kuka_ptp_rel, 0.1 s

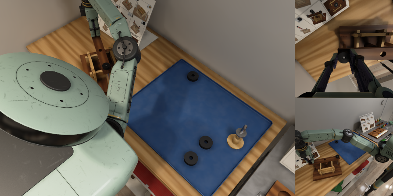R joints -28 113 -91 51 -71 103 110, 592 525 197, 1 0 -100, -48 -88 0, 32. Torso joints 611. Base. Camera 54 -348 1046, 42 39 -82, 70 -71 2

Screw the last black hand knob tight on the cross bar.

PTP_REL {A1 -0.03, A2 0.42, A3 -0.89, A4 0.01, A5 0.77, A6 -0.35, A7 11.09}
GRIP(26.4)
